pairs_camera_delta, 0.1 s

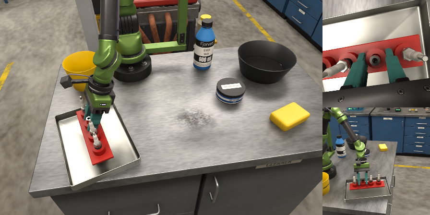R -214 44 727, -35 77 53, -43 -64 64, 36. Camera 609, -2 -70 -71

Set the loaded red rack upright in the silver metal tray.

position x=+0 y=+10 z=+10 rotation rx=-0.2 ry=-0.1 rz=-0.1 grip=-36
